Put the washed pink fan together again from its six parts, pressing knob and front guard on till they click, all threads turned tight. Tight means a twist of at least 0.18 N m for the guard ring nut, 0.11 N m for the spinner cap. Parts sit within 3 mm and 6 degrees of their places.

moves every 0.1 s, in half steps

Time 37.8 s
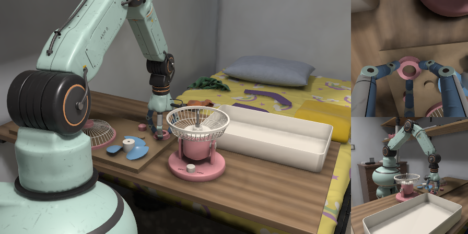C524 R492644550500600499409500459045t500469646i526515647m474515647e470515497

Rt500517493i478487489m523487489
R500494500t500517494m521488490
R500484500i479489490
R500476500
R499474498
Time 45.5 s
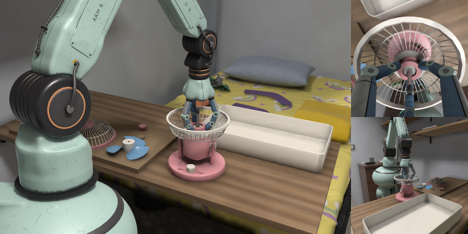C524 R521615505500600500514500401043t500471645i525515646m475515646e477488466

R498504501500546500500
hold
R498504501500504500500
hold
Rt500512496i484491493m516490493
Rt500504499i494497498m506497498
Rt500499500i501500500m499500500
Rt500497500i502501500m497501500
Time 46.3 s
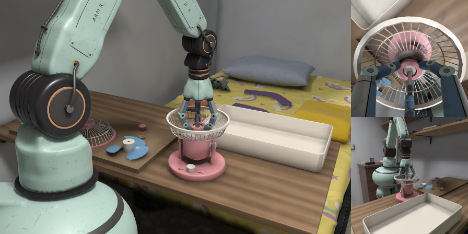C524 R521615505500600500494500400046t500470646i527516646m474516646e477488466

Rt500495500i504502500m496502500
R500502500t500493500i505503500m494503500
Rt500495500i505503500
Rt500497501i503501501m497501501
R500500500500496500500
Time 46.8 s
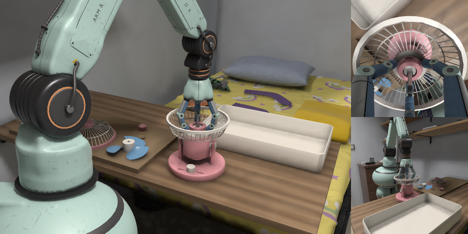C524 R521616505500600500494500400059t500463646i533519647m468519647e477488466

R500500500500470500500
R500500500500440500500i499500500
R500500500500416500500
R500500500499402498500
R500500500499396498500
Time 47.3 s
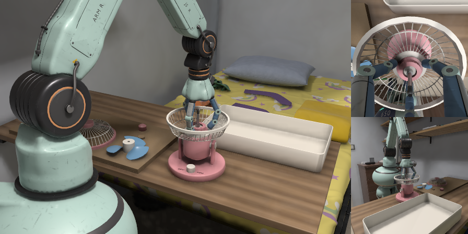C524 R521616505500600500559500419059t500462647i532519647m468519647e477488466

R500500500500396500500
R500498500500398500500
R500498500500396500500
R500500500499394498500
R500500500499396498500
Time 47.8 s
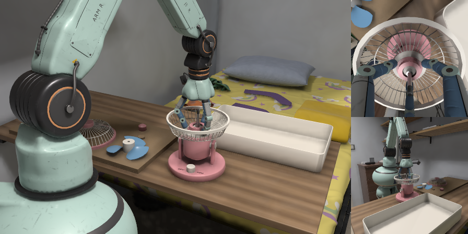C524 R521616505500600500600500503059t500462647i532519647m468519647e477488466

R500500500500396500500
R500500500500394500500
R502500499499396498500
R500500500499396498500
R500500500499396498500
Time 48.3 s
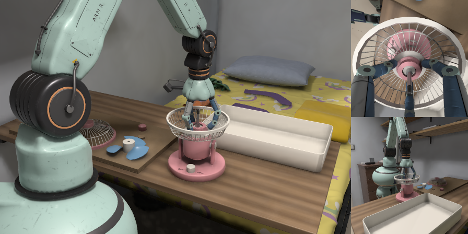C524 R521616505500600500553500585059t500462647i532519647m468519647e477488466

R500500500499394498500
R500498500499396498500
R500498500498398501500
R500500500498396501500
R500500500499396498500
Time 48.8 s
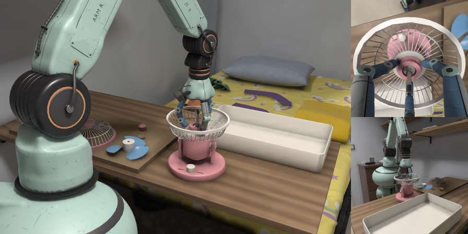C524 R521615505500600500459500591059t500462647i532519647m468519647e477488466

R500500500499396498500
R500500500499394498500
R500500500500394500500
R500500500500398500500
R500500500499410498500
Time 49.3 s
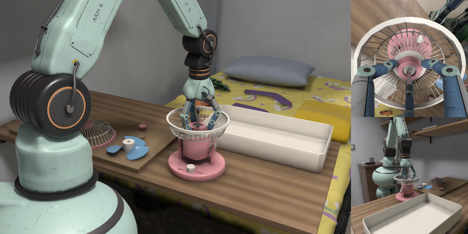C524 R521615505500600500402500519059t500462647i532519647m468519647e477488466

R500500500499424498500
R500500500500456500500
hold
hold
Rt500505500i495497500m505497500
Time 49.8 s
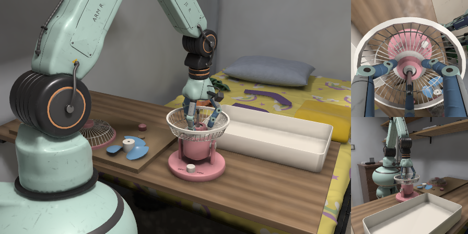C524 R521615505500600500400500492059t500463647i532519647m468519647e477488466

R500500500500500500500
Rt500505500i495497500m505497500
Rt500505500i495497500m505497500
Rt500505500i495497500m505497500
Rt500501500i498499499m501499499
Rt500507498i490494496m509494496
Rt500513495i482490492m518490492
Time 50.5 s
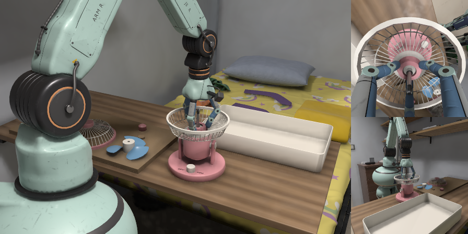C524 R521615505500600500400500492045t500470647i526515647m474515647e477488466

R500500500500506500500t500518493i477486489m523487489
R500498500500530500500
R500498500500558500500
R500498500501582502500i477488489
R500498500501598502500
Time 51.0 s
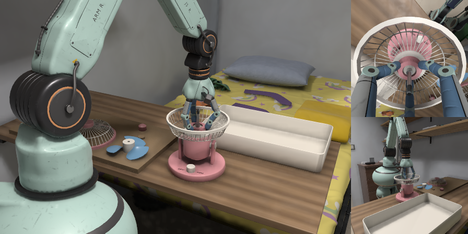C524 R521615505500600500408500539043t500470646i526514647m475515646e477488466

R500500500500606500500
R500500500500604500500
R500498500501604502500
R500500500501604502500
R500500500500606500500
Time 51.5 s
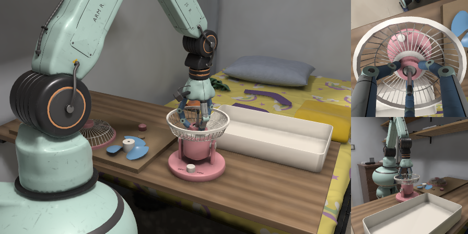C524 R521616505500600500481500598043t500471646i526514647m475515646e477488466

R500500500500604500500
R500500500503606500500
R500500500503606500500
R500500500501606502500
R498500501501604502500
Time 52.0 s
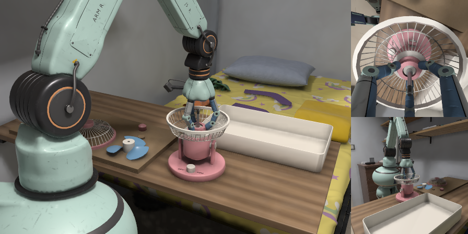C524 R521616505500600500571500570043t500471646i526514646m475515646e477488466

R498500501500604500500
R500500500500606500500
R501500502503606500500
R501500502503606500500
R500500500500604500500
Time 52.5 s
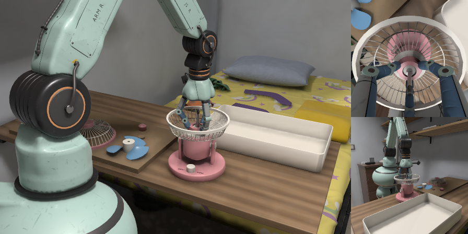C524 R521616505500600500598500480043t500471646i526514646m475515646e477488466

R500500503500604500500
R501500502503606500500
R500500500503606500500
R501500502500604500500
R501500502500604500500
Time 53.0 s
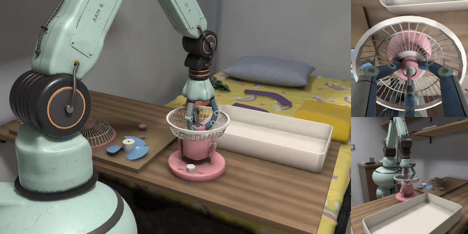C524 R521616505500600500538500407043t500471646i525515646m475515646e477488466

R501500502500590500500
R500500500500576500500
R500500500502544499500i477489489m521486489
hold
R501500502500502500500
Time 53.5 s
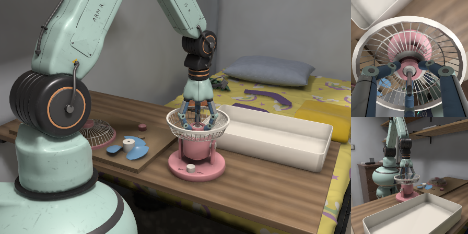C524 R521616505500600500494500400043t500471646i525515646m475515646e477488466

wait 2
Rt500513495i483490493m517490493
Rt500504498i494497498m506496498
Rt500499500i501500500m499500500
R500500500t500497500i503502500m498501500
Rt500495500i504502500m496502500
Rt500493500i506503500m494503500
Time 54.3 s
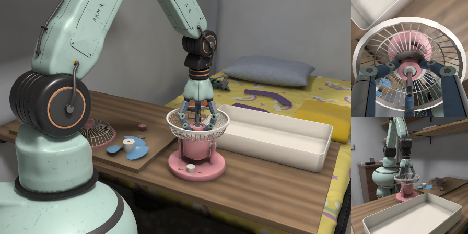C524 R521616505500600500494500400051t500466646i529517647m471517647e477488466

Rt500495500m495503500
Ri503501500m498502500
R500500500500494500500
R500500500500470500500
R500500500500440500500
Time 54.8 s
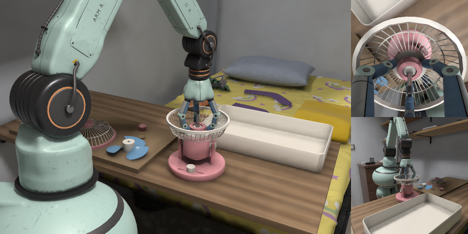C524 R521616505500600500509500400059t500462646i533519647m468519647e477488466

R500500500500416500500
R500500500499402498500
R500500500499398498500
R500500500500396500500
R500500500500394500500
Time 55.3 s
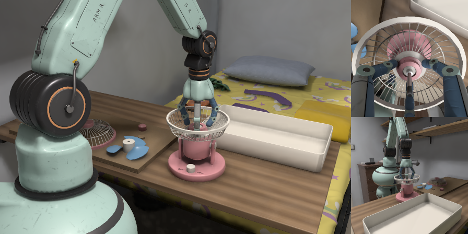C524 R521616505500600500585500448059t500462646i533519647m468519647e477488466

R500500500499396498500
R500498500499396498500
R500498500500396500500
R500500500500394500500
R500500500499396498500
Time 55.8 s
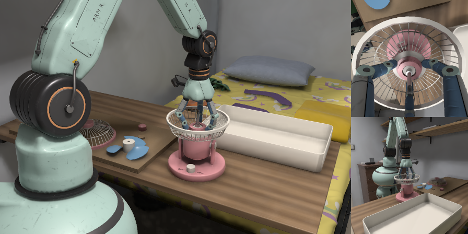C524 R521616505500600501591500541059t500462646i533519647m468519647e477488466

R500500500499396498500
R500500500499396498500
R500500500497394500500
R500500500497396500500
R500500500500396500500
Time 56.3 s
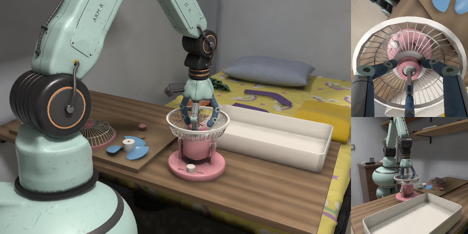C524 R521616505500600500516500599059t500462646i533519647m468519647e477488466

R500500500500396500500
R500500500499394498500
R500500500499396498500
R500500500500396500500
R500500500500394500500
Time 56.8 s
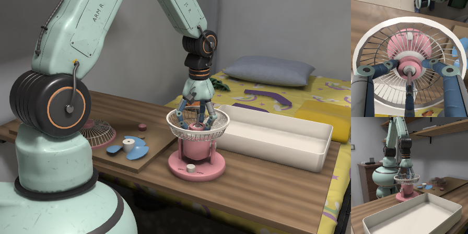C524 R521616505500600500427500569059t500462646i533519647m468519647e477488466

R500500500499394498500
R500500500499398498500
R500500500499408498500
R500500500500426500500
R500500500500456500500
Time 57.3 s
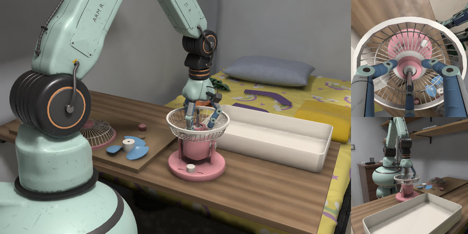C524 R521616505500600500400500494059t500462646i533519647m468519647e477488466

hold
hold
Rt500504501i495497500m504497500
R500500500500500500500
Rt500505500m504497500
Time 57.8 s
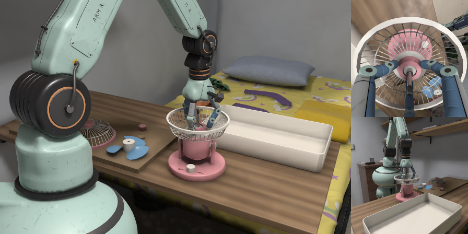C524 R521616505500600500400500491052t500466647i529517647m471517647e477488466

Rt500506500i495497500m504497500
Rt500506500i495497500m504498500
Rt500502500i500499500m501499500
Rt500506497i491495496m508495497
Rt500513495i483490492m517490493
R500500500500506500500t500518492i476486488m523487489
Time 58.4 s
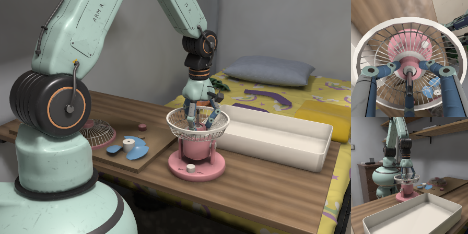C524 R521616505500600500400500492045t500470646i527515646m474515646e477488466

R500498500500530500500t500518493i477487489m522488490
R500498500500558500500
R500498500500584500500t500517494i477488490
R500498500501598502500
R498498501501602502500
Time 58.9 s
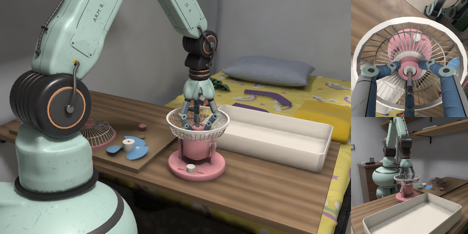C524 R521616505500600500418500557044t500470646i527515646m474515646e477488466

R498500501500604500500
R500500500500604500500
R500500500501606502500
R498500501501606502500
R498500501501606502500
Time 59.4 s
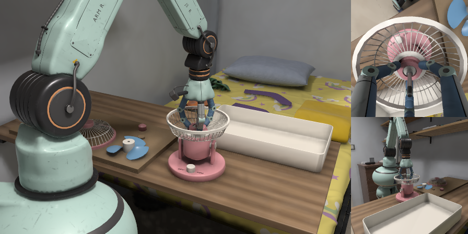C524 R521616505500600500500500600044t500470646i526515646m474515646e477488466

R498500501500606500500
R501500502500606500500
R501500502503606500500
R501500502503606500500
R501500502501606502500
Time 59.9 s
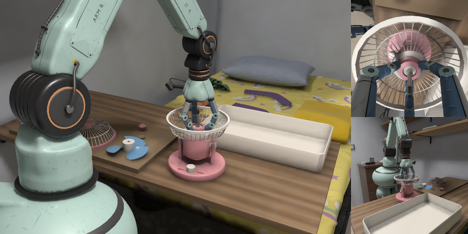C524 R521616505500600500584500555044t500470646i526515646m474515646e477488466

R500500503500604500500
R501500502502604499500
R501500502503604500500
R501500502503604500500
R501500502500606500500
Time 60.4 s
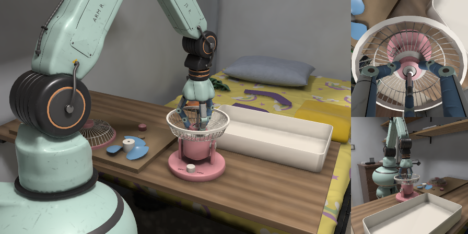C524 R521616505500600500592500462044t500470646i526515646m474515646e477488466

R501500502500606500500
R501500502503606500500
R500500500503604500500
R500500500500602500500
R501500502500592500500
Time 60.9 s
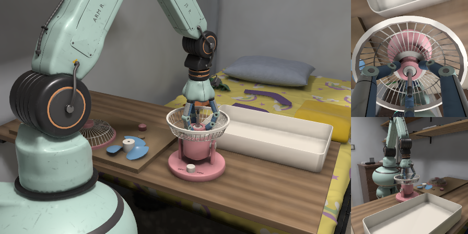C524 R521616505500600500522500402044t500471646i526515646m474515646e477488466

R500500500500576500500
R500500500500546500500
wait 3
Rt500508497i488494496m511494496
Rt500501500i499500500m501500500
Rt500498500i502501500m498501500
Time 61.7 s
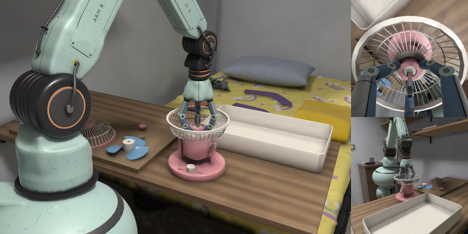C524 R521616505500600500494500400047t500469646i528516647m473516646e477488466

Rt500496500i503502500m497502500
Rt500494500i505503500m495503500
Rt500494500m495503500
Rt500497500m497502500
Rt500499500
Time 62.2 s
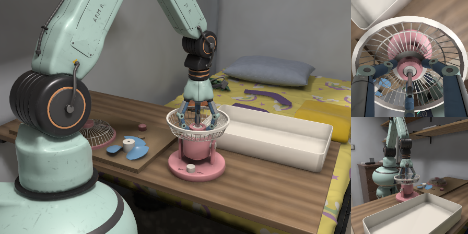C524 R521616505500600500494500400059t500463646i533519647m467519646e477488466

R500500500500484500500
R500500500500456500500
R500500500500428500500
R500500500500408500500
R500500500499398498500
